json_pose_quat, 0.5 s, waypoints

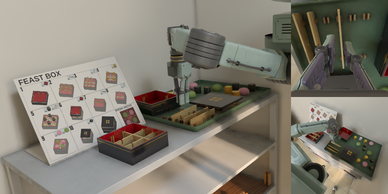R 584 114 88, 0 0 -100, 100 -9 0, 17. Base. Camera -222 1027 458, 71 -64 -28, -69 -72 -10
{"arm": {"position": [0.584, 0.114, 0.088], "rotation": [0.002, -0.738, -0.675, 0.000], "gripper": 0.017}, "base": [0.000, 0.000, 0.000]}

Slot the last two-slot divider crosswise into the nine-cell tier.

{"arm": {"position": [0.586, 0.099, 0.067], "rotation": [-0.001, -0.704, -0.710, 0.000]}}
